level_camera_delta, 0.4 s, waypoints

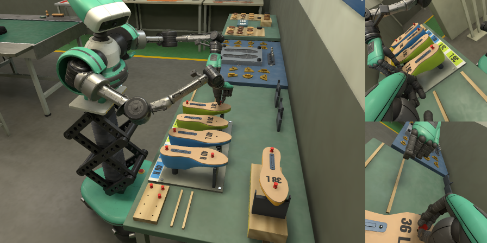R 159 647 1118, 4 100 6, 55 -8 83, 3, tips 15 37 124, 24 54 126, 6 56 126, -10 43 56, -22 42 51. L 128 633 1325, -1 100 1, 24 0 97, 13, tips 17 -27 107, 17 -66 108, 6 -43 74, -10 -40 66, -22 -39 59. Base. Camera 802, -2 56 83, 100 3 0

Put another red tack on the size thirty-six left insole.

R500510500500500500497t501510497i498494498m500494498r500500500l501499501 L500500500500500500499t500500500i500500500m500500500r500500500l501499500 B500500500
